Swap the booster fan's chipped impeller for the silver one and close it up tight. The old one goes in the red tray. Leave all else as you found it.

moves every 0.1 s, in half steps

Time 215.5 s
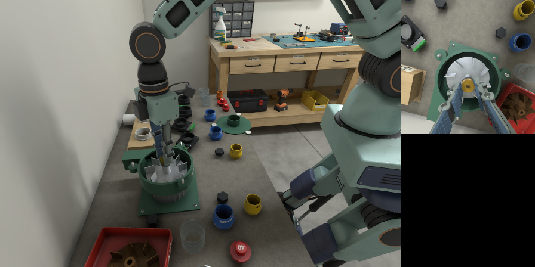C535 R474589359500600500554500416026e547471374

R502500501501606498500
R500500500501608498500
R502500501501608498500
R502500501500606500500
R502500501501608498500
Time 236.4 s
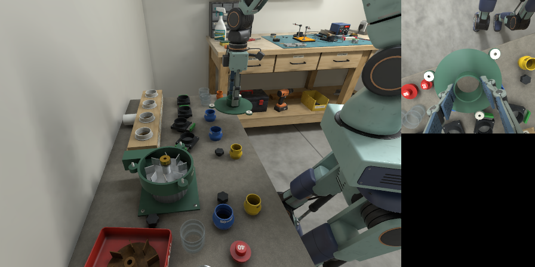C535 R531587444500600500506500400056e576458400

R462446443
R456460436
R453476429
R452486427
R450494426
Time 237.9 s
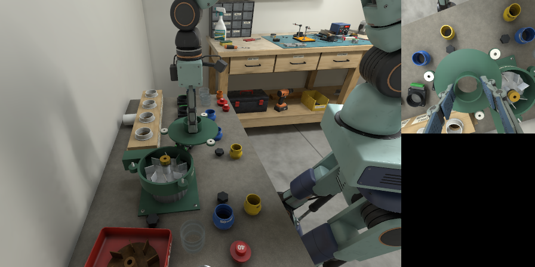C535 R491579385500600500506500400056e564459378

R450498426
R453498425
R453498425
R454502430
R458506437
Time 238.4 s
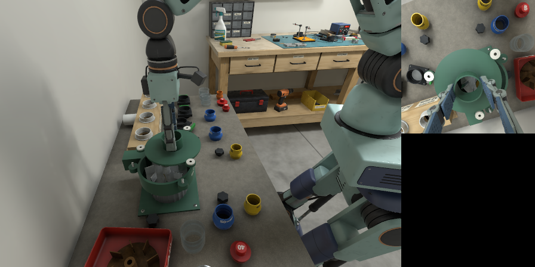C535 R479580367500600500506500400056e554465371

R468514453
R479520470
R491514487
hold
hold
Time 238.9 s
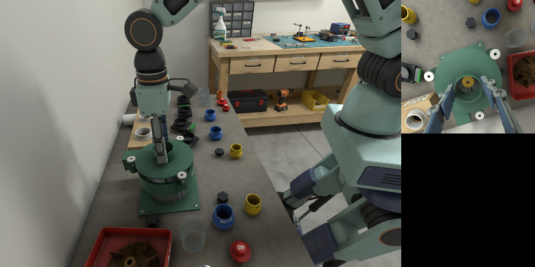C535 R474583359500600500506500400056e549469368

hold
hold
R500502500
R500506500
R500510500
R501512498
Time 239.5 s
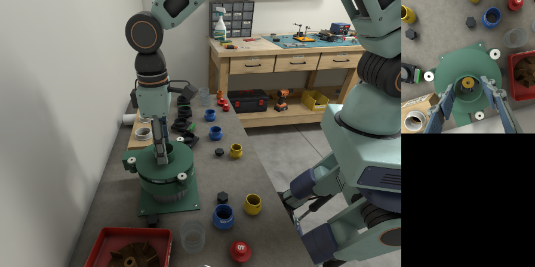C535 R474585359500600500506500400056e549469368

R501518498
R500520500
R502514501
hold
hold
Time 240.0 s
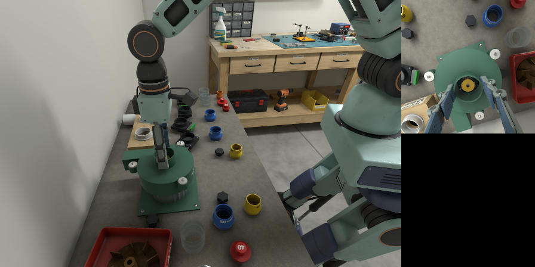C535 R474588359500600500506500400056e547470368

R500504500500500500520
hold
hold
hold
hold
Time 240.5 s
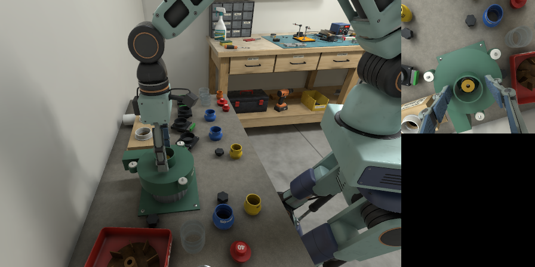C535 R474589359500600500506500400076e547471368

hold
R500488500
R500468500500502500500
R515456496500518500500
R544458488501544498500
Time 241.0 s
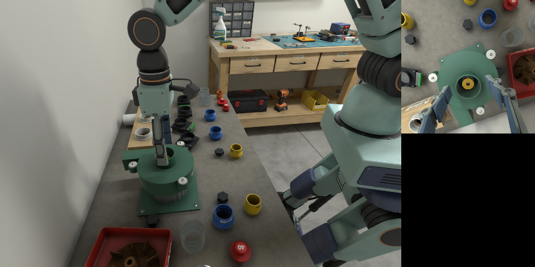C535 R476582358499600500496500400076e550468367

R570466481501562498468
R586482476500568500500
R593494475500568500500
R596498474499568497500
R590510476499568497500
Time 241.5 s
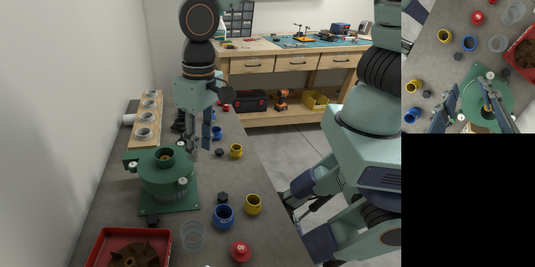C535 R501578352499600500437499423044e568456362

R582528478501568498500
R563552485501568498500
R539578488499570497500
R521590495499568497500
R510590498501566498500
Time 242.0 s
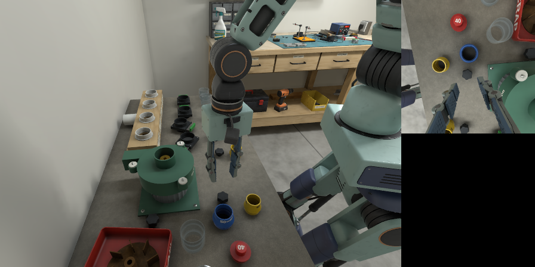C535 R513597348500600500403500477044e568457356

R505576498500552500500
R503558499500526500500
R502536501
R500514500
hold
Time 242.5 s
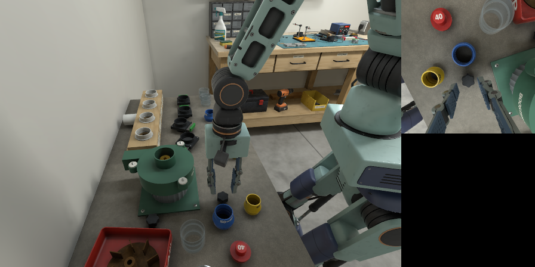C535 R514608348500600500400500494044e559463351

hold
hold
R500522500
R500542500
R498544499
R498536499
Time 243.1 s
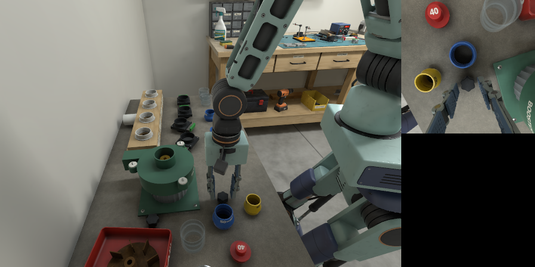C535 R513615348500600500400500494044e554467351

R501522498
hold
hold
hold
R499500502500500500460
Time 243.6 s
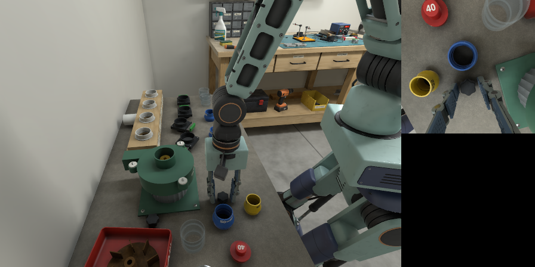C535 R513618348500600500400500494044e552469350

R499500502500500500460
R500500500500500500460
R500500500500500500465
hold
hold
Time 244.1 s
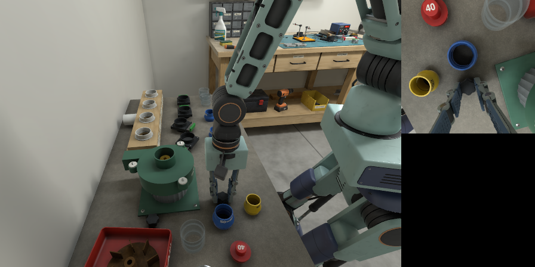C535 R513618348500600500400500494029e552469350

R500496500
R500476500
R500454500500496500500
R502438501500480500500
R500432500500458500500
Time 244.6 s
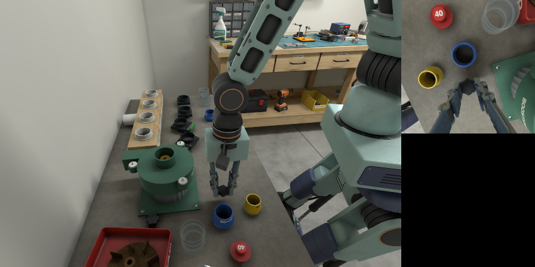C535 R513609348500600500401500488028e558464352

R497436501500430500500
R496446503501410498500
R496448503501402498500
R496448504498400499500
R495450506498400499500
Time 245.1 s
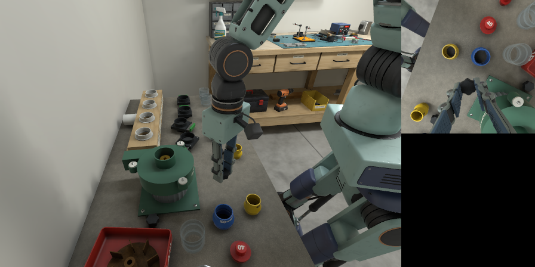C535 R513594349500600500434500425028e568456361

R492452507500400500500
R489452508500400500500
R487452513500400500500
R479458519500400500500
R475466523500400500500
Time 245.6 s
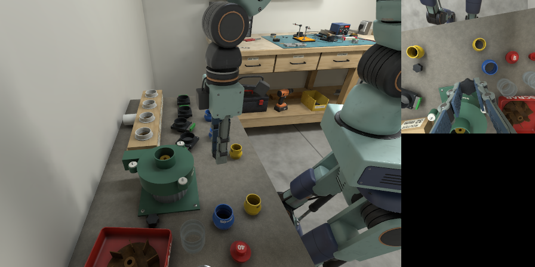C535 R509580352500600500531500405028e574453368

R470480530500400500500
R465492534500398500500
R463500538500400500500
R463500538499402502500
R463500538499400502500
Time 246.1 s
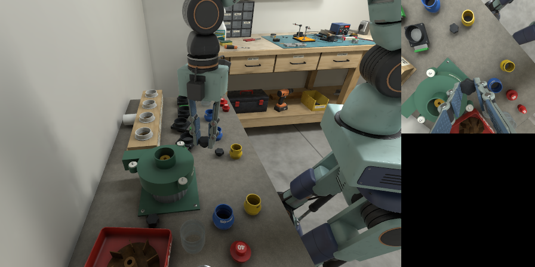C535 R500577362500600500596500471028e569456376

R464500536499400502500
R462502535499400502500
R463502538499400502500
R463504538501398503500
R464506536501400503500
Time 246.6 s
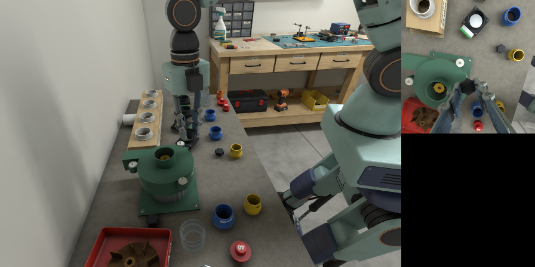C535 R490578372500600500579500561028e563461386

R465512534500400500500
R468520533500400500500
R477532524499398502500
R487536513499406502500
R496522504501444503500
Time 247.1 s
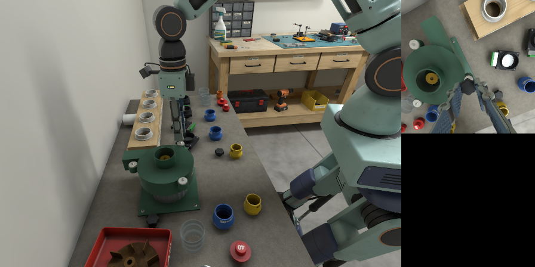C535 R483584379501600500498500600028e556470398

R497506501501480503500
hold
hold
R503506499
R504512500
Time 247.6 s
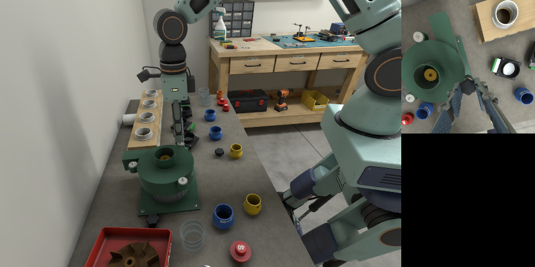C535 R483585379500600500489500599028e555470399

R503512499
R500510500
R500510500
R500508500498508499500
R500504500500546500500
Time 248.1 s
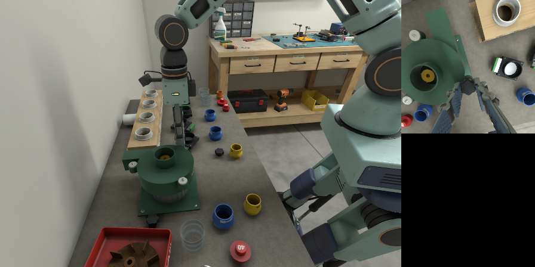C535 R483588379500600500492500600028e554471399

R500504500501586498500
R500504500499606497500
R500504500500608500500
R500504500501610498500
R500504500501610498500
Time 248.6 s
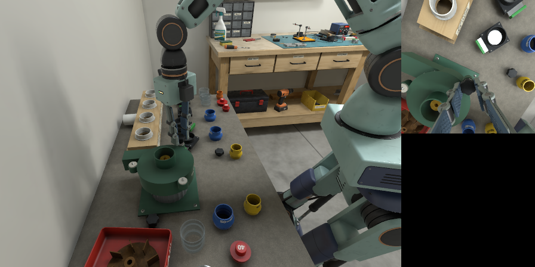C535 R483588379500600500575500566028e554468391

R502504501501610498500
R502504501501610498500
R502504501501610498500
R502504501501612498500
R502504501499610497500
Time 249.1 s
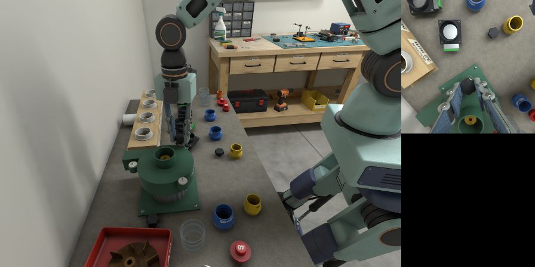C535 R483588379499600500595501470028e554466382

R502504501499610497500
R502504501500610496500
R502504501500610496500
R502504501499610497500
R503504499499610497500
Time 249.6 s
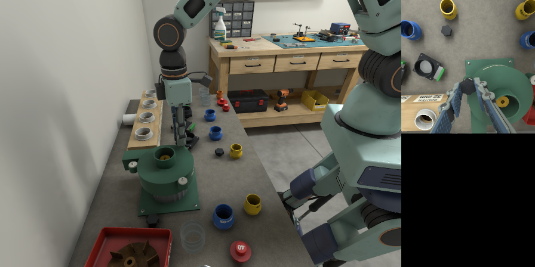C535 R483588379499600501524501403028e553465374

R503504499498612499500
R503504499498610499500
R503504499498610499500
R503504499498610499500
R503504499498608499500
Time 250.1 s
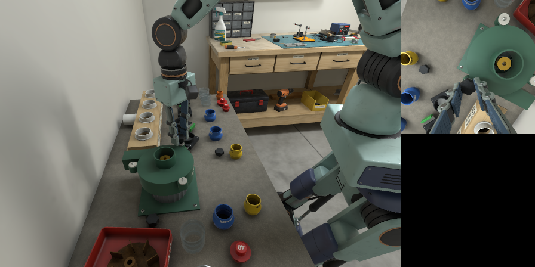C535 R483588379500600501429500430028e552466366

R503504499498610499500
R503504499498610499500
R503504499500612500500
R503504499500612500500
R503504499501610498500
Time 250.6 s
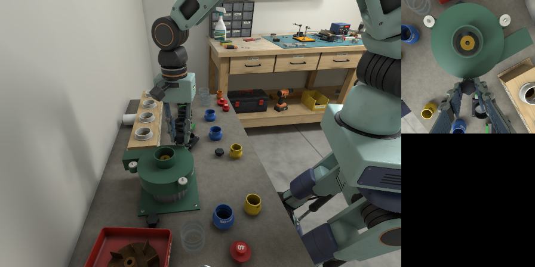C535 R483588379500600500403500525028e552467358

R501504498501610498500
R501504498501612498500
R500504500501612498500
R500504500501608498500
R500504500499610497500
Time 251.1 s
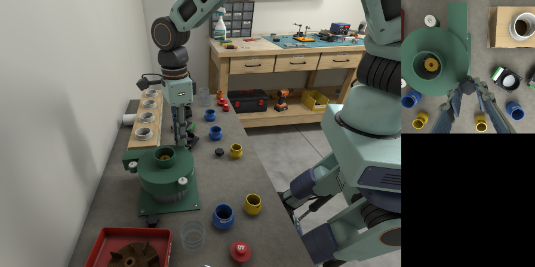C535 R483588379500600500471500596028e551471349

R500502500499604497500
R500496500500564500500
R500492500500524500500
R501490503
hold
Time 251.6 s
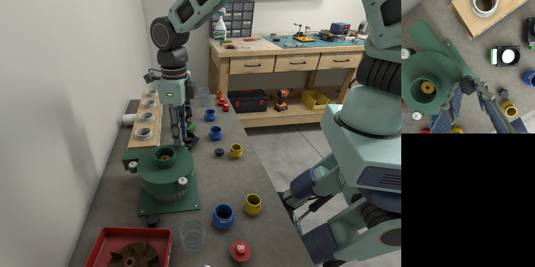C535 R483588379500600500520500598028e550473344

hold
R499490502500500500512
hold
hold
R503500499
R501502498500476500500
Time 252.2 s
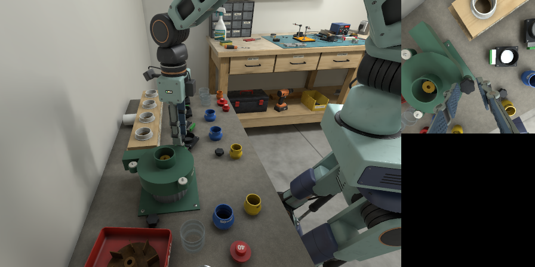C535 R483586379500600500520500598040e550472344

R501502498500432500500
R502502501500402500500
R500502500499392502500
R501500498499392502500
R501500498500390500500
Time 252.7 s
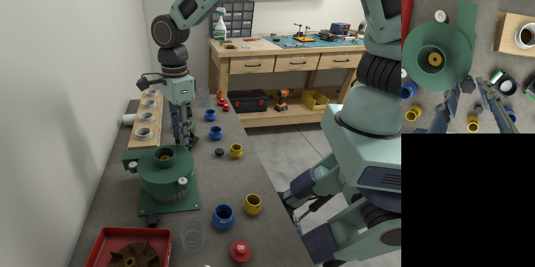C535 R483587379500600500440500580040e552469352

R500500500500392500500
R498500499500392500500
R500500500500392500500
R500502500498392499500
R500500500497392501500
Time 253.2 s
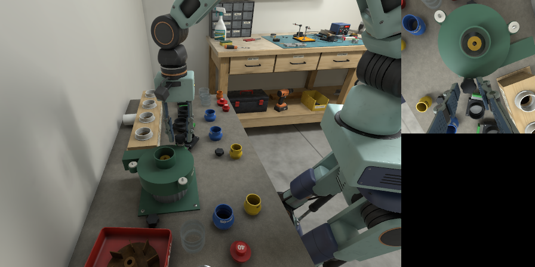C535 R483587379500600500401500490040e552467361

R500500500499390502500
R501500498500390500500
R500502500500392500500
R500502500499392502500
R502500501499392502500
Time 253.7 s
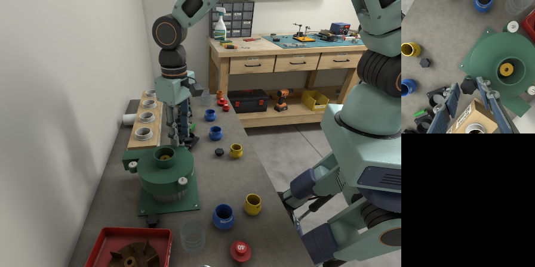C535 R483587379500600500458500409040e553465370

R500500500500392500500
R498500499500392500500
R498500499500390500500
R500500500500392500500
R500502500500392500500
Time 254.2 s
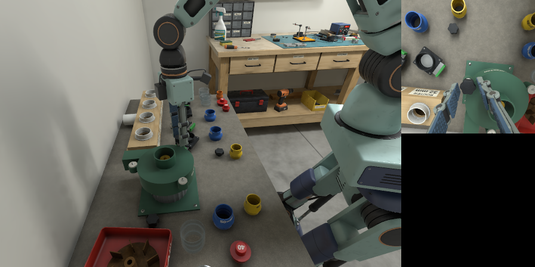C535 R483587379500600500557500418040e554465378

R502502501500392500500
R502500501498392499500
R500500500498392499500
R498502499499394502500
R501502498499392502500
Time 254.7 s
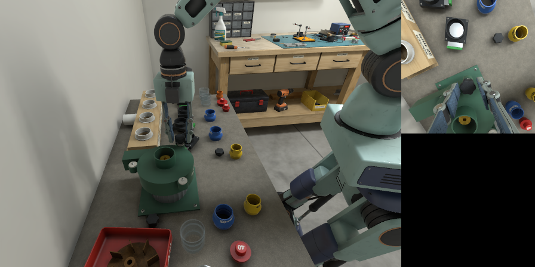C535 R483588379500600500600500506040e554467386

R500500500499392502500
R500500500499392502500
R500502500500392500500e501508525
R500502500500392500500
R500500500499392502500
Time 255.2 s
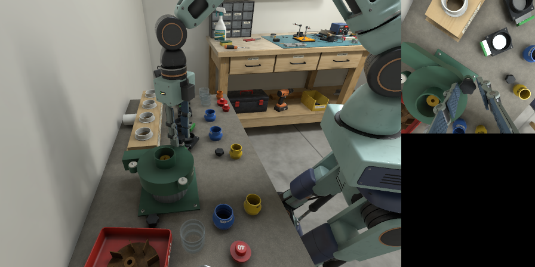C535 R483588379500600500546500589040e554469394

R502500501499392502500
R500500500500416500500
R498500499500460500500
hold
hold
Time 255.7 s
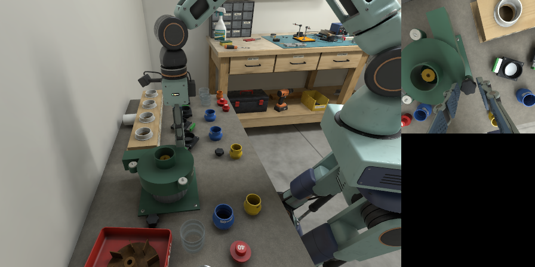C535 R483588379500600500489500599040e554471400

R500500500500502500460
hold
R500500500500500500500
hold
hold
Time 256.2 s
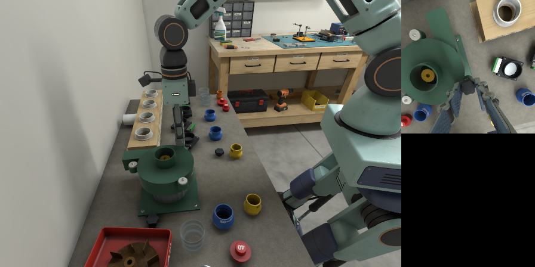C535 R483588379500600500489500599029e554471400

hold
R500500500500508500500
R500500500500546500500
R500500500500586500500
R501500498501604498500
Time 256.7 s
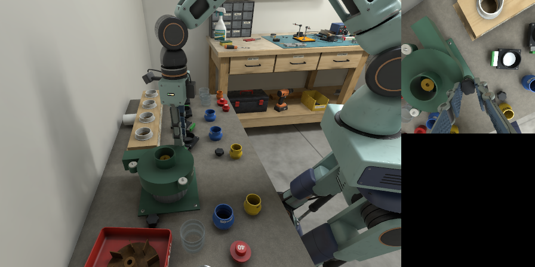C535 R483588379500600500523500597028e554470397

R500500500501608498500
R500500500500608500500
R500500500501608498500
R500500500501608498500
R502500501501608498500
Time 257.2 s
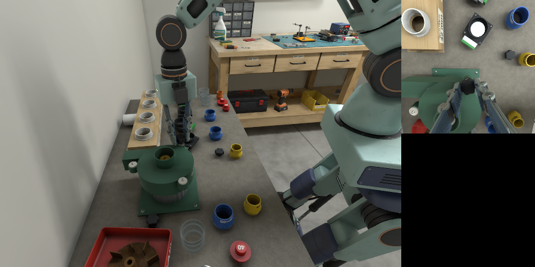C535 R483588379500600500595500531028e554467388

R502500501501608498500
R502500501501608498500
R502500501499608497500
R502500501499608497500
R502500501499610497500
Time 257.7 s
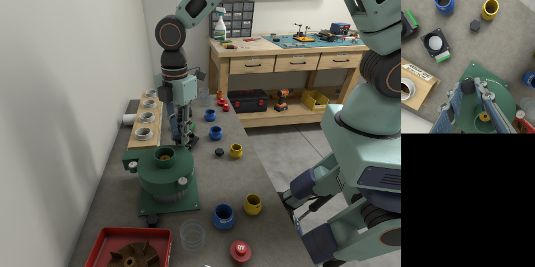C535 R483588379499600500575501434028e554466379

R502500501499610497500
R502500501499610497500
R502500501499608497500
R503500499497608496500
R503500499497608496500
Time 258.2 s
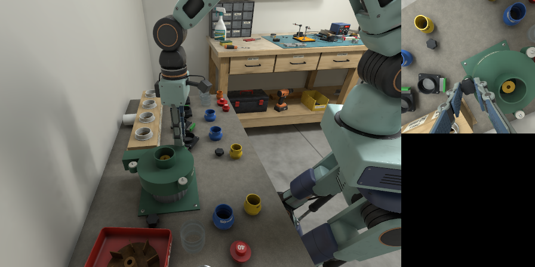C535 R483588379500600501482501402028e553465371

R503500499498608499500
R503500499498610499500
R503500499498608499500
R503500499500608500500
R503500499500608500500
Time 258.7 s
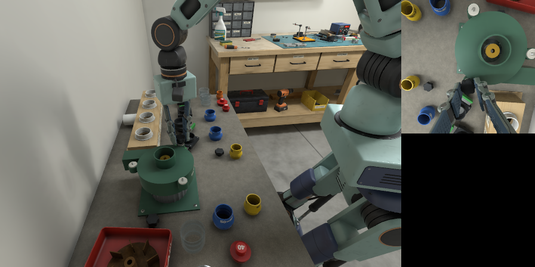C535 R483588379500600500406500465028e552466363

R503500499500608500500
R503500499501608498500
R503500499501608498500
R503500499501608498500
R500500500501608498500
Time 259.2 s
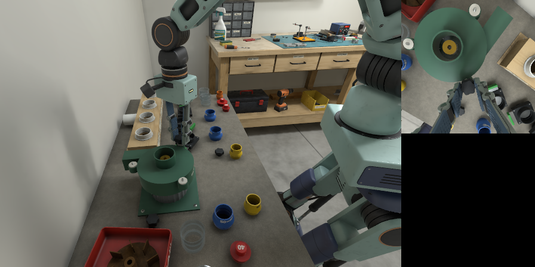C535 R483588379499600500422499562028e552468355

R500500500499608497500
R500500500499608497500
R500500500499608497500e493520461
R500498500499602497500
R500498500500564500500
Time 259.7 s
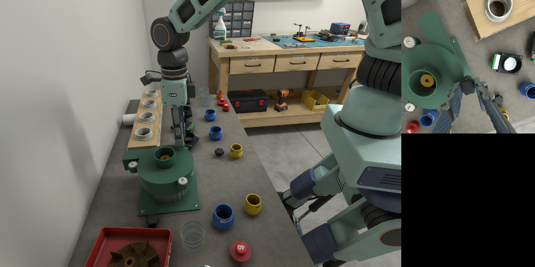C535 R483588379500600500511500599028e550473345

hold
R501498503500504500500
hold
hold
R502498501500500500512
